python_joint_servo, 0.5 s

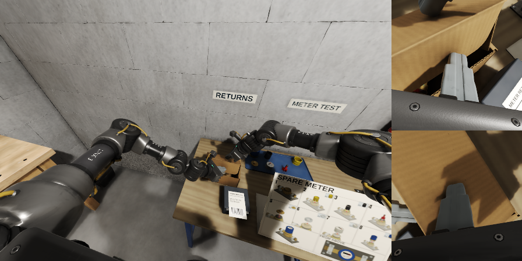R joints 88 16 -109 76 -42 4 -94, 637 -35 158, 19 44 -88, 92 -39 1, 0. L joints 77 21 -121 102 5 -35 -90, 566 -19 134, 56 -62 -55, -74 -67 0, 0. Torso joints 846. Base. Head 14 39. Camera 133 21 733, 75 19 -63, 25 -97 0
right.servo_j([1.530, 0.272, -1.902, 1.331, -0.729, 0.075, -1.638])
right.gripper.move(0.000)
left.servo_j([1.340, 0.372, -2.106, 1.774, 0.079, -0.612, -1.578])
left.gripper.move(0.000)
torso.move(0.846)
base.move(0.000, 0.000, 0.000)
head.move(0.251, 0.682)

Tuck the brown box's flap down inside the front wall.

right.servo_j([1.502, 0.273, -1.910, 1.345, -0.717, 0.054, -1.640])
left.servo_j([1.315, 0.377, -2.116, 1.796, 0.120, -0.639, -1.618])
